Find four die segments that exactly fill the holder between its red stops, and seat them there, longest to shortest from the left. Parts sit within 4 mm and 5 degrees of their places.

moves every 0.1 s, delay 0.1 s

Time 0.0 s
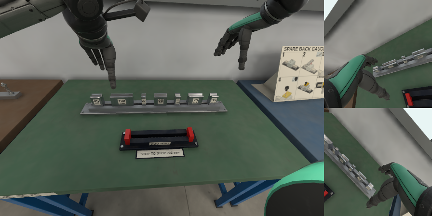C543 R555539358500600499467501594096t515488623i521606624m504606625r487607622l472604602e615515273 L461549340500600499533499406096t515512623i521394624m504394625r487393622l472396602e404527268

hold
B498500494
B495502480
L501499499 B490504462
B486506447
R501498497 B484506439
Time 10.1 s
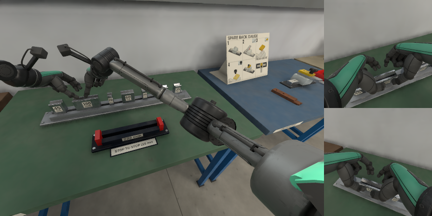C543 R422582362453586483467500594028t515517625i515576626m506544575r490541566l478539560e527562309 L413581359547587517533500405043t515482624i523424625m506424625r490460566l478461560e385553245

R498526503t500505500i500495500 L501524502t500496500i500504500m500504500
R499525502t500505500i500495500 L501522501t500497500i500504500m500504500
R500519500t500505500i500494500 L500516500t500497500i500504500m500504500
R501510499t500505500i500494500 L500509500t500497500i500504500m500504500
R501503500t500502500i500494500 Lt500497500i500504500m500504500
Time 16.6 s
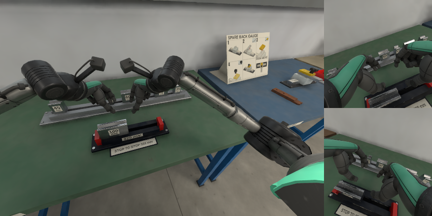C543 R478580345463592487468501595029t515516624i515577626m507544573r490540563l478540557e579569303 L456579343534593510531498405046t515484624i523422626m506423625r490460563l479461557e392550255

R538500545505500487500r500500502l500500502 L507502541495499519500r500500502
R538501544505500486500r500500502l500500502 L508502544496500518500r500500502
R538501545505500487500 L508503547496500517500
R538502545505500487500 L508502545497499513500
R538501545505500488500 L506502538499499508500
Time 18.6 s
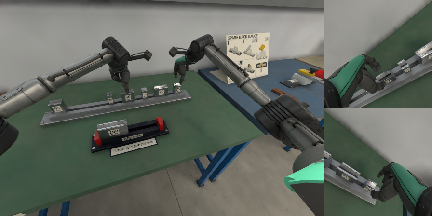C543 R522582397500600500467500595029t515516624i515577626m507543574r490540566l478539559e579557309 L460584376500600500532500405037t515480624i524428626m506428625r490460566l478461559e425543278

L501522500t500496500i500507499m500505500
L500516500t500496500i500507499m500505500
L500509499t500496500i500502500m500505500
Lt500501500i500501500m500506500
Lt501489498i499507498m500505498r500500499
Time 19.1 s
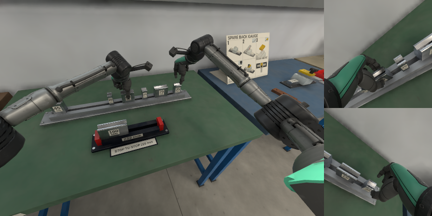C543 R522582397500600500467500595029t515516624i515577626m507543574r490540566l478539559e579557309 L460593376500600500532500405027t515476625i524434626m506434626r490460566l478461559e425546278

L500500499t502477493i498513496m500511495r500500497l501499498
Lt503467488i497517494m500515492
Lr500500497l501499497
Li497518494m499516493r500500497
Ll500500498
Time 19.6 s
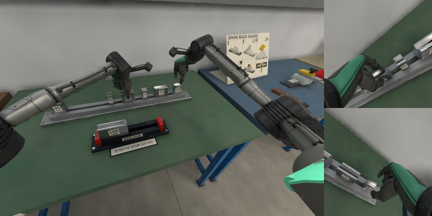C543 R522582397500600500467500595029t515516624i515577626m507543574r490540566l478539559e579557309 L460593376500600500532500405024t515474624i523435625m507435625r490460562l479460556e425546278

L500498500r500500497l500500498
L500497500
L500496500i498518494r500499497l500499498
L500494499
L500490499r500499498l500499498
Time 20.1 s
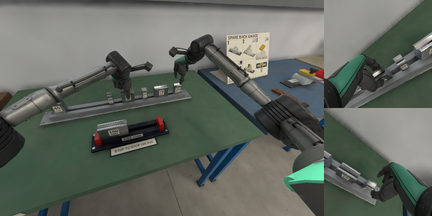C543 R522582397500600500467500595029t515516624i515577626m507543574r490540566l478539559e579557309 L460593376500600500532500405024t515474624i523435626m506435625r490459558l479459553e425546278

L500485500
L501474500500500500500t503468488r500499498l500499498
L501465498
L503455493
L506450484r499498499e491479499
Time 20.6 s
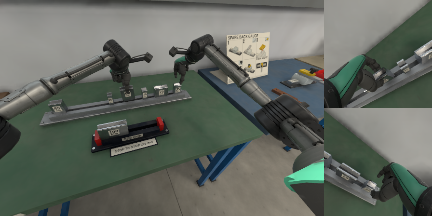C543 R522582397500600500467500595029t515516624i515577626m507543574r490540566l478539559e579557309 L460581375500600500532500405024t515474624i523435626m506435625r490458556l478458551e424541278

L513459470e483484495
L519477457e478494492
L522492450e478501491
L523496449e482503492
L523497448e486503493
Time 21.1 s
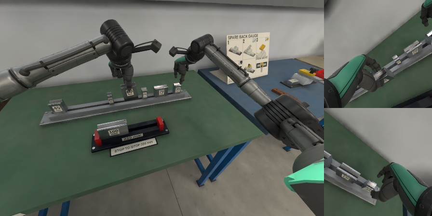C543 R522582397500600500467500595029t515516624i515577626m507543574r490540566l478539559e579557309 L469570355500600501532501405024t515474624i523435626m506435625r490457556l478458551e415538274

L523498448e489503494
L521503451e493504496
L519511457e496507497
L513518471e498510498
L506521486e498511498
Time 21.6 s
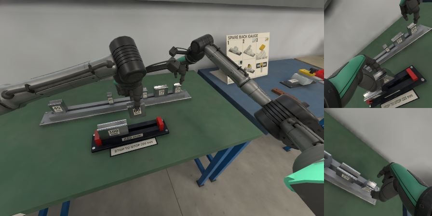C543 R522582397500600500467500595029t515516624i515577626m507543574r490540566l478539559e579557309 L479575333500600501532501405024t515474624i523436626m506435625r490457556l478458551e411541273

L501518495e498510498
L500511499e499506499
L501503499e499503499
hold
hold
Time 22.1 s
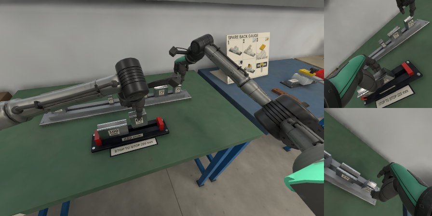C543 R522582397500600500467500595029t515516624i515577626m507543574r490540566l478539559e579557309 L479581332500600500532500405024t515474624i523436626m506435625r490457556l478458551e411545272

hold
L498500499499500504500
L495503499498501507500
L495505499499501506500
L497506499
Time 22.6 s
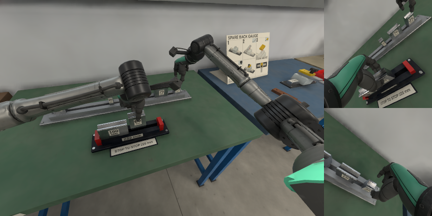C543 R522582397500600500467500595029t515516624i515577626m507543574r490540566l478539559e579557309 L478583332493600498531501405024t515474624i523436626m506435625r490457556l478458551e411544272

L499508498500500501500e499501499
L499508498e500501500
L500507499e500502500
L500507499e499503499
L498505498e497502498
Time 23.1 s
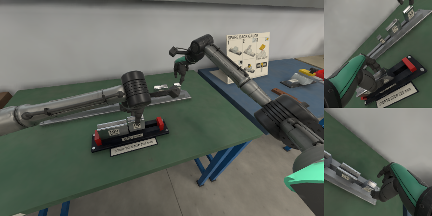C543 R522582397500600500467500595029t515516624i515577626m507543574r490540566l478539559e579557309 L477588332492600498531501405024t515474624i523436626m506435625r490457556l478458551e411546272

L496504497e496502497
Le497502498
L498500499
hold
hold
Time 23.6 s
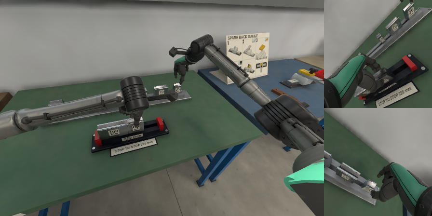C543 R522582397500600500467500595029t515516624i515577626m507543574r490540566l478539559e579557309 L476590332492600499531501405024t515474624i523436626m506435625r490457556l478458551e410547271

R499505499t500503500i500496500 L499501499t502475492i499513496m499511496
R499511498t500505500i500494500 Lt501491498i500504499m500504499
R499520498i500494500 L499500499t500501500i500499500m500499500
R499524499t500504500i500494500e503506497 Lt500501500i499499500m500499500
R499522499t500504500i500493500 L500499499t499502500i499498500m500498500
R500516499t500504500i500493500 L500497499t499502500i500498500m500498500
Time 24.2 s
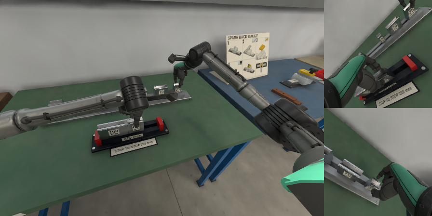C543 R521591397500600500467500595020t515521624i515570626m507543574r490540566l478539559e580560307 L476590331492600498532501405028t516477625i523434626m506434626r490457556l478458551e410547271

R500508499t500504500i500498500 L500490500t499505500i500494500m500495500r500501501l500501501
R500503500t500504500 L499481500t500508500i500490500m500490500r500501502l500500503
R500500500500499499500t500505500 L496468499t500506500r500502506l500501504
Rt500503499i501493498 L489460498r500501504l501502506e492480498
R500498500500500500500t501510497i502485496m500500498r500500498l501500498 L474464496r500501506e480482489
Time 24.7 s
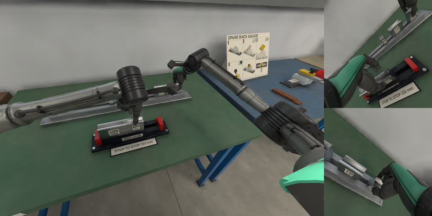C543 R521594397500600500467500594015t515526625i515568626m507543574r490540566l478539559e580561307 L475580331492600499531501405045t515484625i523423626m506424626r490459560l478459554e409542271

R500497500t501517495i503478494m500500497r500500497 L459475494500500499500r500501505l500501502e468489479
R500495499t501520494i503478493m500500497l501500497 L449485492500500498500t500499500l500500502
R500493499m500500497r500500497 L446492491500500497500t500499500r500500502
R500488499m500500497r500500497l500500498 L445494491500499497500r500500501
R500481499m500500497l500500498 L445495490500499498500
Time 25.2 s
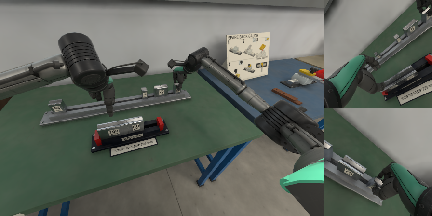C543 R521593397500600500467500594013t515526624i515565626m507544570r490540562l479539556e580560307 L453570328496600499531500405046t515484625i523423626m506423626r490460565l478460559e391540256

R500469498m500500497r500500497l500500498 L445495490501499498500e469499457
R499457496 L445496491501500498500e473497456
R493452486m500500497r500501497l500501498 L445495491501500498500l501501501
R486457474 L447496491500500498500
R479473460t502520494m500500497r500501498l500501498 L454497492
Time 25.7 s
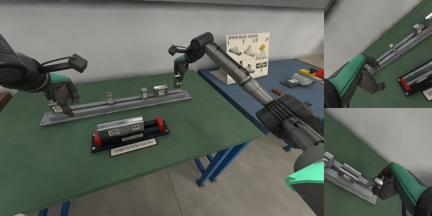C543 R519576393500600500467500594013t515526624i515565626m507544566r490540558l479540553e580555309 L425569324499600500532500405046t515484625i523423626m506423626r490460566l478461559e378540234

R475487451 L463497494
R473497446 L476497495500499500500i501500500
R473499446m500501499r499501499l500501499 L486498497
R472499446e501504499
R471499446e497503501
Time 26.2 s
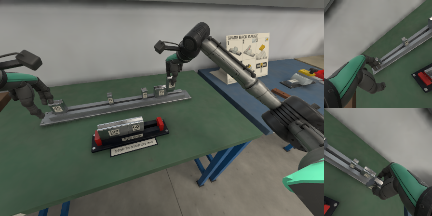C543 R507571369500600501467499594014t515526624i515565626m507544563r490541557l478541551e584557307 L411568321500600500533500406046t515484625i524423626m506423626r490460566l479461560e375540227

R471500446r500502499e492504503
R472500446
R473504447 L500500499
R475508453
R482518467
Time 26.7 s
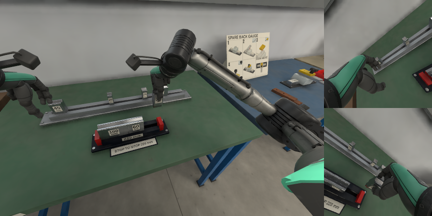C543 R493572342500600501467499594014t515526624i515565626m507545563r490543556l478542551e578560308 L411568321500600500533500406046t515484625i524423626m506423626r490460566l479461560e375539227

R491524483
R497521494499500500500
R500512498
R500504499
hold
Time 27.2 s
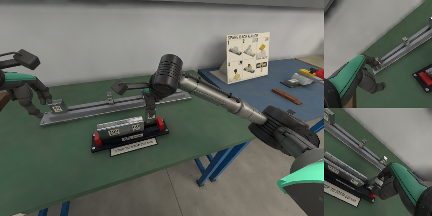C543 R490582335500600500467500594014t515526624i515565626m507545563r490543556l478542551e578564306 L411568321500600500533500406046t515484625i524423626m506423626r490460566l479461560e375539227

hold
hold
R497504500500500499500
R494511500501499499500
R494514500501499499500
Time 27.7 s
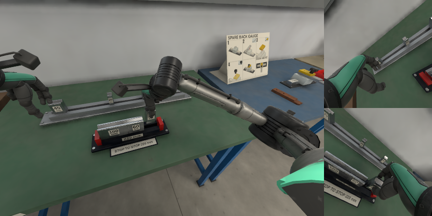C543 R489583336501600500467500594014t515526624i515565626m507545563r490543556l478542551e577565306 L411568321500600500533500406046t515484625i524423626m506423626r490460566l479461560e375539227

R497513500
R499511500
R500510499
R500509499
R499508499
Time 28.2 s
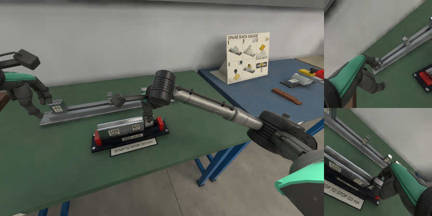C543 R488591336502600501466500594014t515526624i515565626m507545563r490543556l478542551e577568305 L411568321500600500533500406046t515484625i524423626m506423626r490460566l479461560e375540227

R498508499
R496506498
R497503498
hold
hold
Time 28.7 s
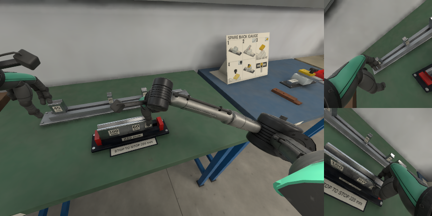C543 R487594335501600501467499594014t515526624i515565626m507545563r490543556l478542551e577569305 L411568321500600500533500406046t515484625i524423626m506423626r490460566l479461560e375540227

R499501499t502515496i503484495
Rt501505499i501495499
R499500499t500499500i500501500
R499499499t500499500i500501500
Rt500498500i500501500e500496502
R500497500t500498500i500502500
R501490500t500494500i500506500m500500502r500499501l500499501
R501481501t500491500i500510499m500499506r500499502
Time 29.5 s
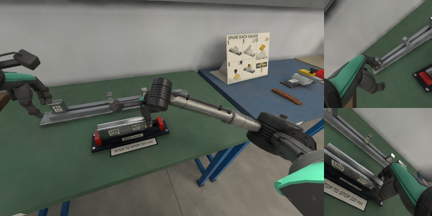C543 R486593335501600501466500594018t515523624i515569626m507545563r490543556l478542551e577568305 L411568321500600500533500406046t515484625i524423626m506423626r490460566l479461560e375540227

R499470509t500494500r500498506l501498505
R497465519i500504500m499500506r500499504l501499503
R494473534m499500506r500499507l501499503
R492487546r500499505l500499504
R492498554m500500503
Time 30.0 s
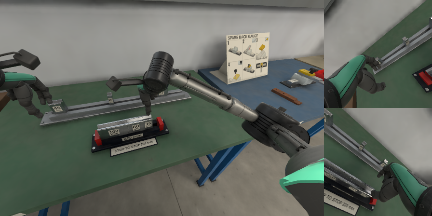C543 R485580345502600501466500594029t514516624i515578626m506544572r490541563l479540555e571563310 L411568321500600500533500406046t515484625i524423626m506423626r490460566l479461560e375540227

R492502555500501501500l500500503
R492503555m500500501r500500501e482492508
R492503553e480490508
R493504548501500501500
R494503539
